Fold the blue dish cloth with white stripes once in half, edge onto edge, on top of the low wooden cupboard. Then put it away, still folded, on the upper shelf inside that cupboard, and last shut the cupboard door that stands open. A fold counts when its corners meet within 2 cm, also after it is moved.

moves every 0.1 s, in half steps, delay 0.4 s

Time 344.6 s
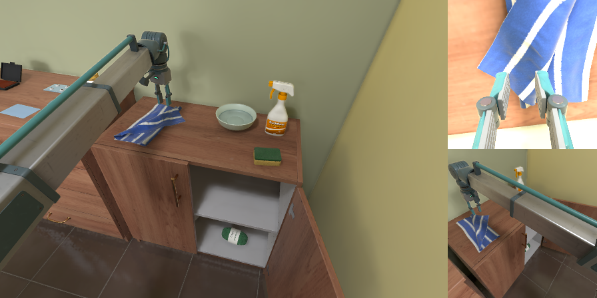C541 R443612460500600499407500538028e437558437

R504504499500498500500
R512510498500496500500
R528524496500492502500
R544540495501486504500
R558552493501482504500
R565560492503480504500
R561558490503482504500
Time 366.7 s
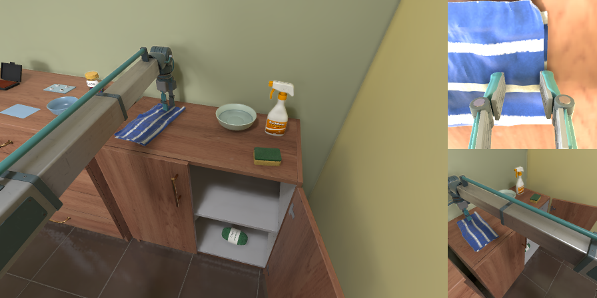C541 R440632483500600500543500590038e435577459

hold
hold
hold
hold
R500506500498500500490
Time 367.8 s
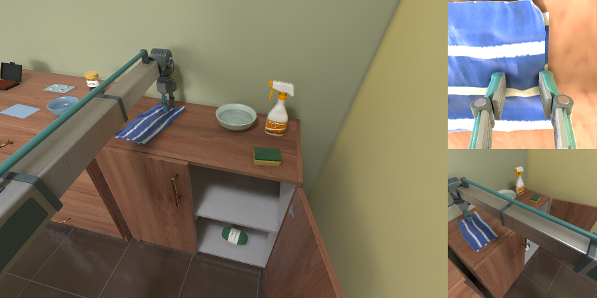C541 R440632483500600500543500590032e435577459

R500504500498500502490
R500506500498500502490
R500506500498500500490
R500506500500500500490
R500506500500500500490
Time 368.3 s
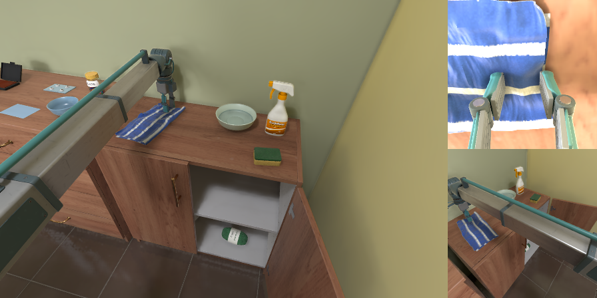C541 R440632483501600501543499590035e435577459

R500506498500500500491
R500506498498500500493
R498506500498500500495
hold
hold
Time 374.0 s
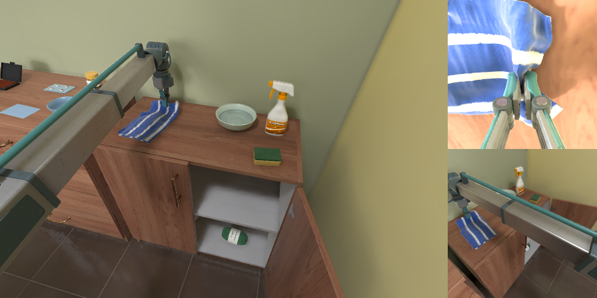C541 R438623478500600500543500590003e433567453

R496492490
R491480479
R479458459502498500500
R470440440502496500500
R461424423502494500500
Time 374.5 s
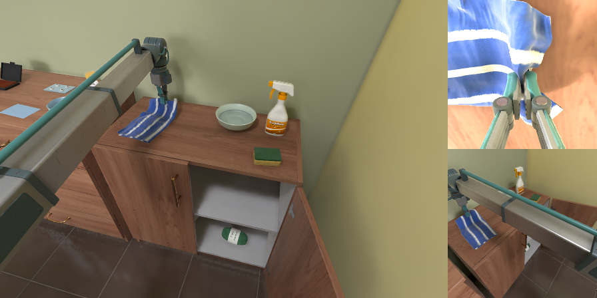C541 R437620477500600500543500590003e433566453

R458418414
R457412410502496500500
R457412408502496500500
R457412408502494500500
R457412410
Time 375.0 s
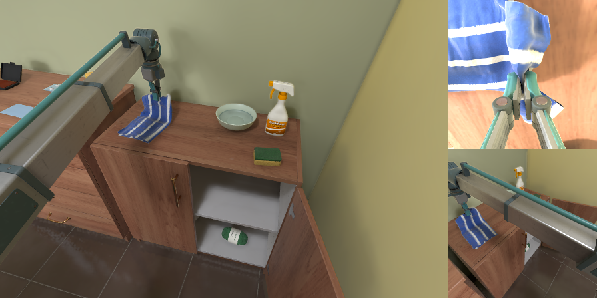C541 R431607464500600501540499591003e427554439

R457414410500496500500
R457412410500496500500
R459412407502494500500
R463414407502494500500
R480420400502494500500
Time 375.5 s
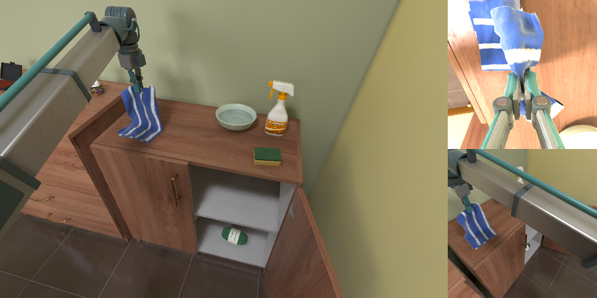C541 R421588444501600503537497593003e418538418

R501430394502494500500
R531446392502492500500
R556462394502492498500
R577478399502492498500
R588488403502492498500
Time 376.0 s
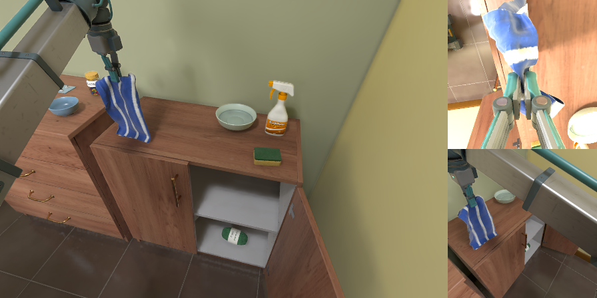C541 R415569422501600505533495594003e412522397

R597496408502492500500
R601502411502492500500
R604512419
R607518424500496498500
R611526432500496498500
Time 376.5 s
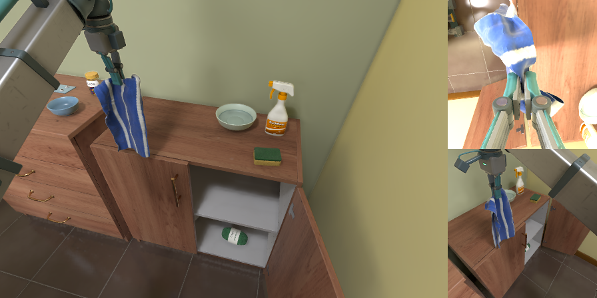C541 R431564400502600507527493596003e425519374

R614534437
R615542445
R616548451
R616550455498500498500
R615552457
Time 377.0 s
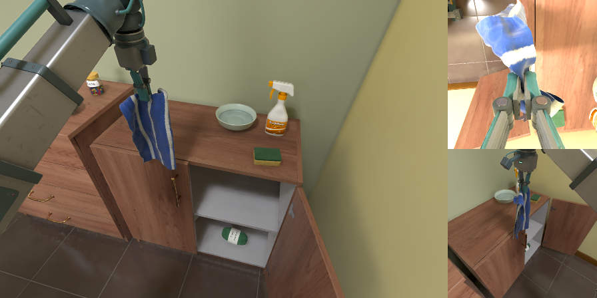C541 R455568383501600508524492597003e446523359

R611560460
R607568463498500500500
R598582466
R590592469
R577604474
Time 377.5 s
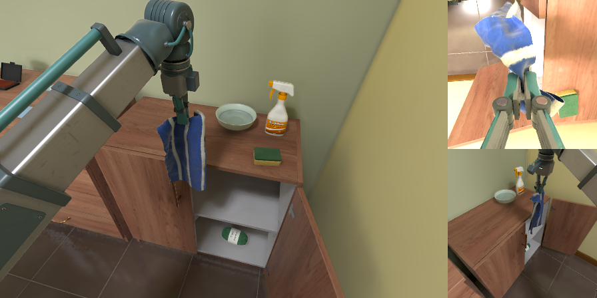C541 R478578374501600507523493597003e463530352

R566612479498500498500
R550620486
R539624492
R529628493
R524630496
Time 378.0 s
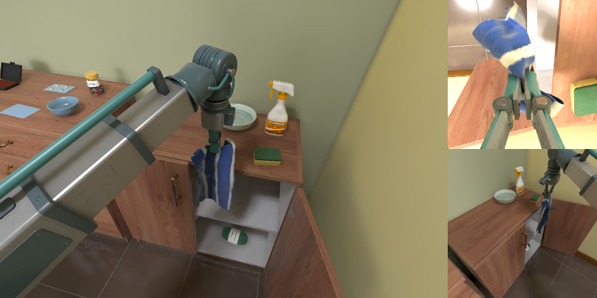C541 R500600367501600506524494597003e484550345

R518632499
R516632499
R518630499498500500500
R518630499
R518630499
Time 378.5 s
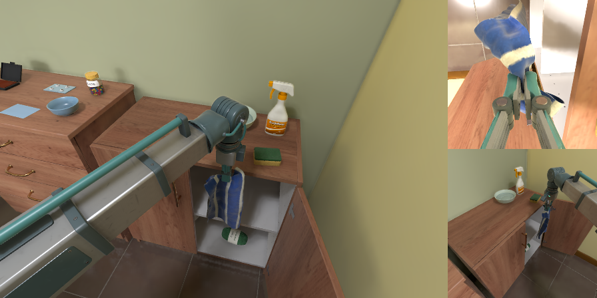C541 R507629366501600505523495597003e489574345

R518632499
R518632499
R518632499
R516632499
R516630499
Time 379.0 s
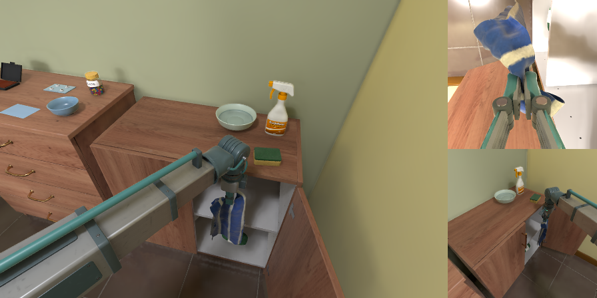C541 R511658366501600504524496597003e493599345

R518630499498500500500
R518630499
R518624499
R516612499
R512586498
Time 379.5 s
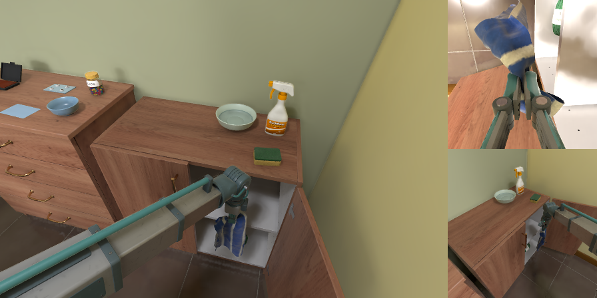C541 R515687366501600504524496597003e497624346

R508560499
R504530499
R502512500
R500502500
hold
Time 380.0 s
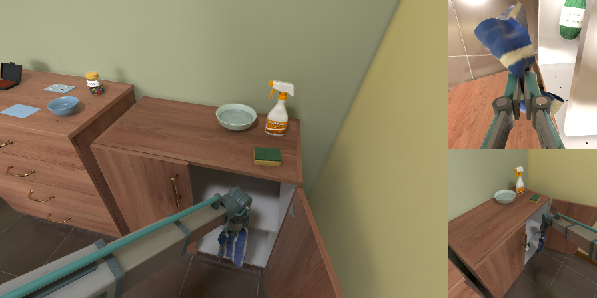C541 R518709366501600503524496597003e501642347

hold
hold
hold
hold
hold
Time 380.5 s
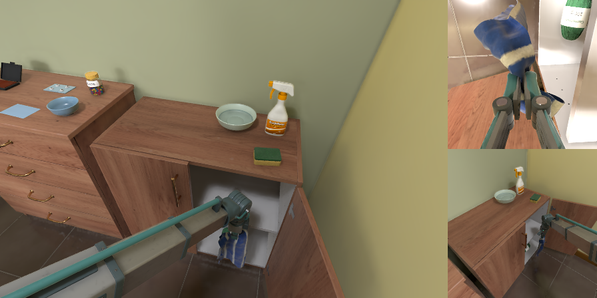C541 R518711366501600504524496597003e501646347

hold
hold
hold
R502502512
R506506525
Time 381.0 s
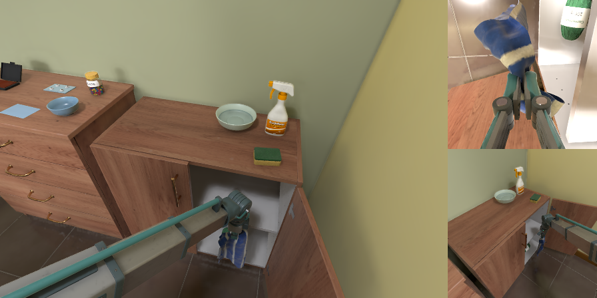C541 R518711366501600504524496597003e501646347

R511514547502500500500
R516518562504500499500
R518522574
R518520578506500497500
R519518580512498496500
R519516580521498495500
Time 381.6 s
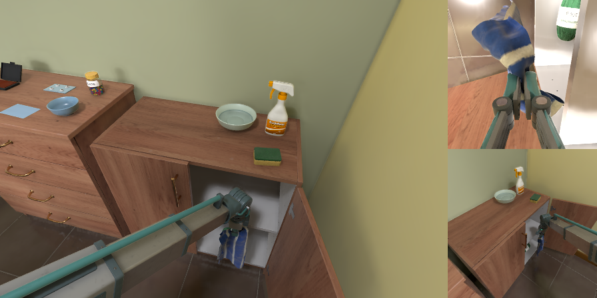C541 R520713372501600504524496597003e503648353

R521512580531500493500
R519508582539500492500
R519504584543500489500
R519504584545500489500
R522504586545500489500
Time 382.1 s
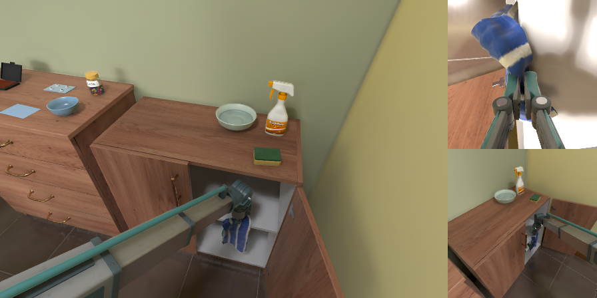C541 R524717390504599515523484596003e506652364

R522502588545500489500
R523500592545500489500
R523500592543500489500
R523502592539500490500
R522502590535500492500
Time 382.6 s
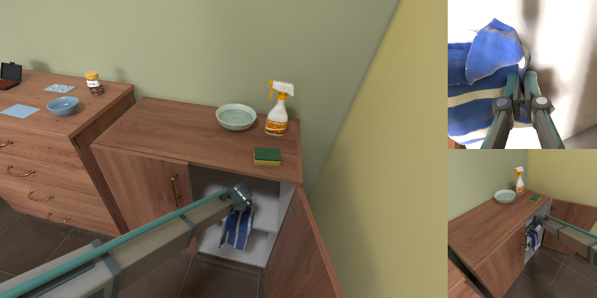C541 R528718409511588546520453586003e506659365

R522500588531500493500
R521500584527500494500
R518502578521500495500
R518502572517500495500
R517502570515500496500
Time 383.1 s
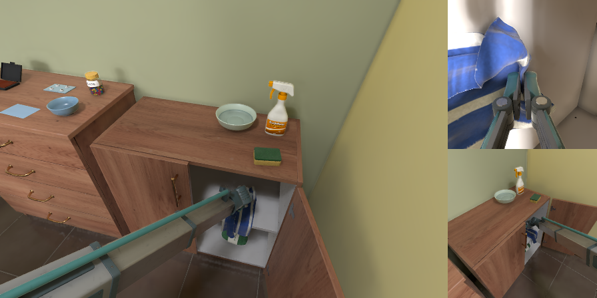C541 R533718429516571569516429569003e509668372

R515502567515500496500
R513502559514500498500
R511502545510500498500
R506500525
R502500512
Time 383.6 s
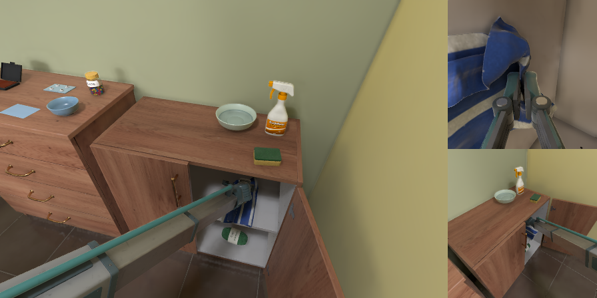C541 R537719443519561577514420559003e511673381

hold
hold
hold
R500502500500500500519
hold
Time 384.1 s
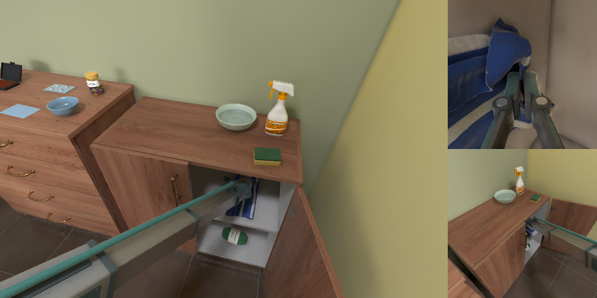C541 R538719451519556580513417555003e513676388

hold
hold
hold
hold
R499498496
R498490488
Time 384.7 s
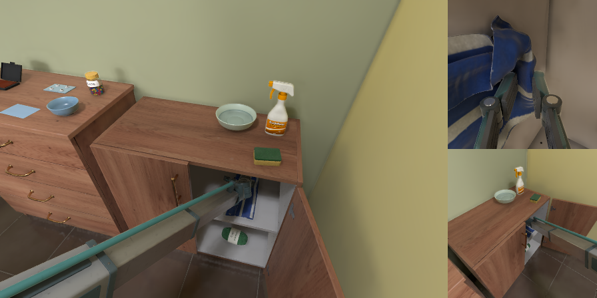C541 R538718451519556581513417554021e513676388

R497482478
R494474473
R493470467502500500504
R490470463
R488470449504500499519
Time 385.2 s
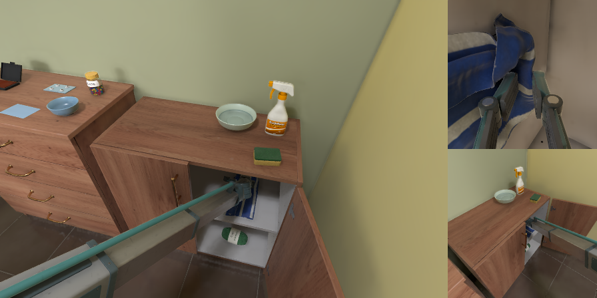C541 R538718449519556580513417555021e513675386

R483470432506500499500
R478470410508498499521
R471470395506496497500
R466474388502492498516
R457478385498486498500
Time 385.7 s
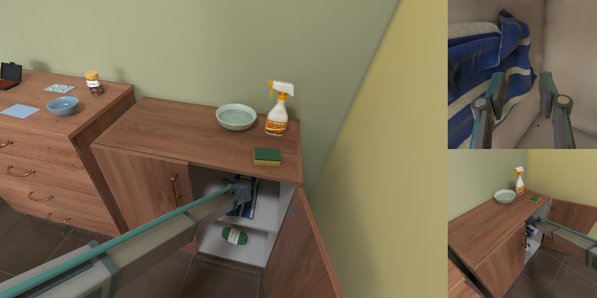C541 R536712441519555581513416553041e511671379

R455484386494480501500
R451488384490476502500
R452490386486474502505
R449492385486472500500
R452492388486472500500
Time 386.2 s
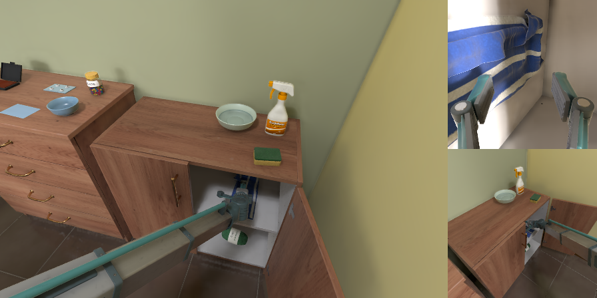C541 R528706415514553583508415553063e504664352

R453492396486474502500
R462494415488480502500
R472496438492486501500
R484498464494490501503
R491500483
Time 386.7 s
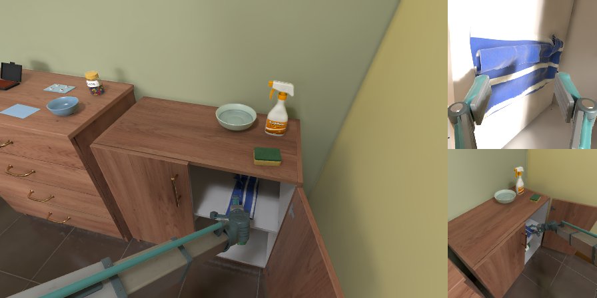C541 R517703390497561579497421561068e502658331

hold
R500500500500500500500
hold
hold
R500500500
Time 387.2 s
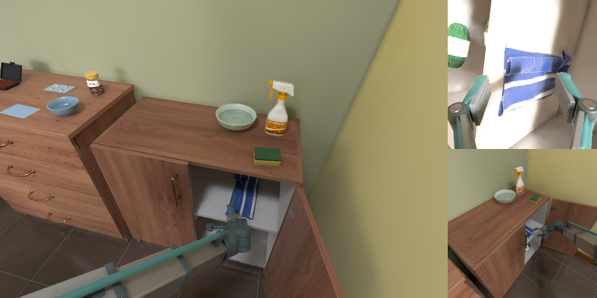C541 R513703382491564576493423564071e501655325

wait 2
R502502502501504504497
R503502508499510508500
R508502515499522516500
R512504522498534523483
R517506528499548531500
R519506533498556537481
R522506537499562543500
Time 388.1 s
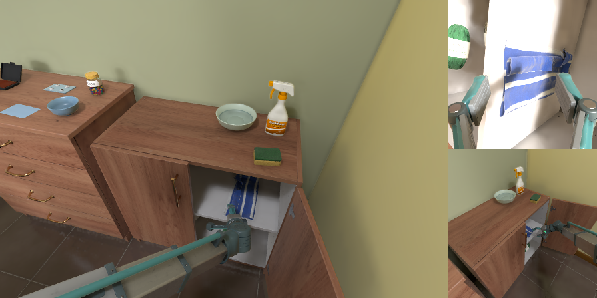C541 R514703383493564576500423564068e501656326

R524506539499564545489
R525508543499564547500
R526510549497564547490
R529512554498560551500
R530516562498558553493
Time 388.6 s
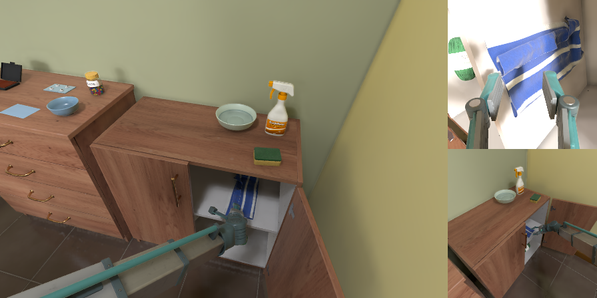C541 R518704389505565576541430558042e498656331

R535518569499556557500
R537522577499554559495
R540522583502550561500
R541524583504546560497
R539520577503542556500
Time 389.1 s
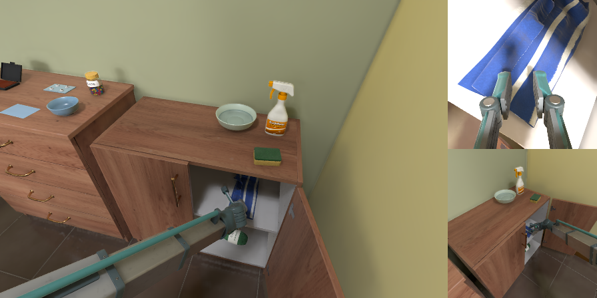C541 R525707403513571570587459526023e501657347

R531518566504534548500
R522512547501526534500
R515508530501516522500
R506504515500508512500
hold
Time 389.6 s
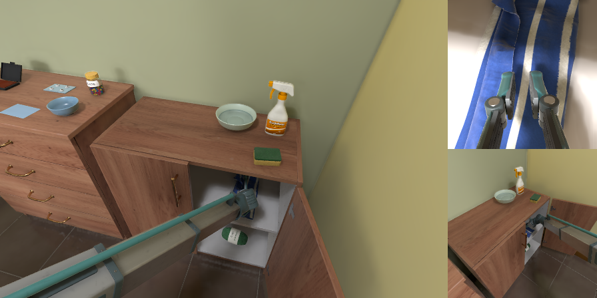C541 R533712420504574567600500493015e514661365

R500500502
hold
hold
R503508506500502498500
R504516512
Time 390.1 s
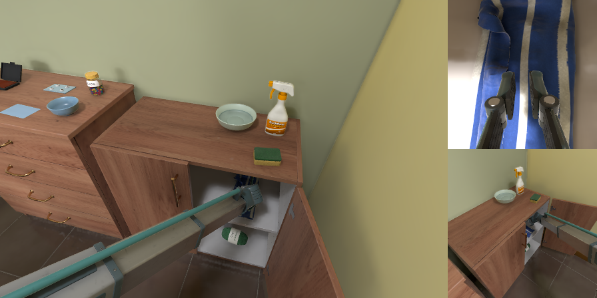C541 R535713424502574567598511486015e518662369

R504524514500502498500
R504528512
R503528508
R501524504
R500516500
hold
R500510500500500500500
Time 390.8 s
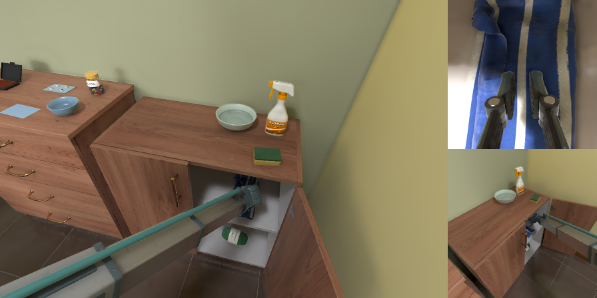C541 R535717426503574567598509485015e518666371

hold
hold
R498506500498500500504
R498502500498500500515
R496502501498502500500
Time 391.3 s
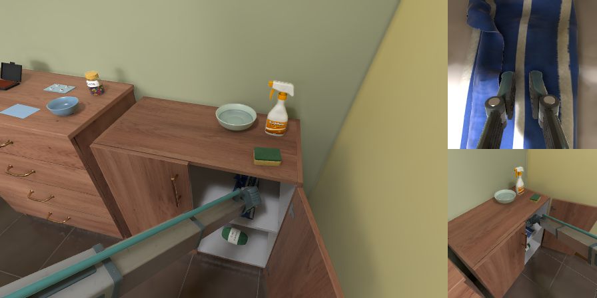C541 R536719426504573568598509485015e518667371

R494502501498502498529
R488504504499504496500
R485504504499504496523
R481504505499504496500
R479504507497504496522
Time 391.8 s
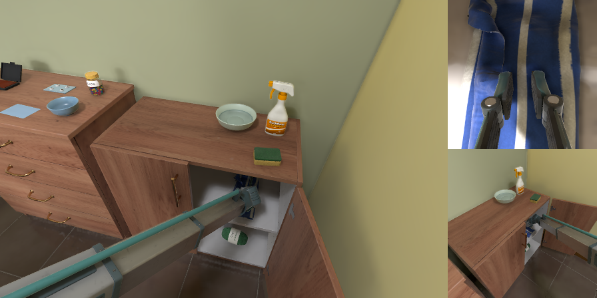C541 R535719426504574568598509485026e517667371

R479504509
R479504509500502498508
R483504509
R485504506
R491504506
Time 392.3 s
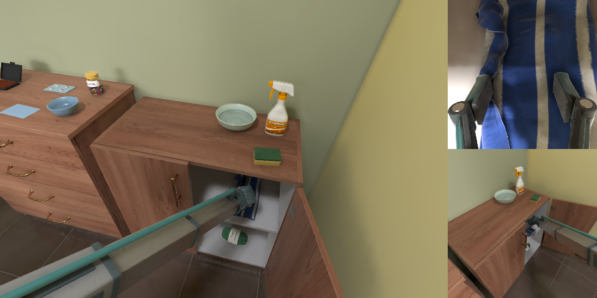C541 R531719427509574567598505481074e511667373

R492504503
hold
hold
hold
hold
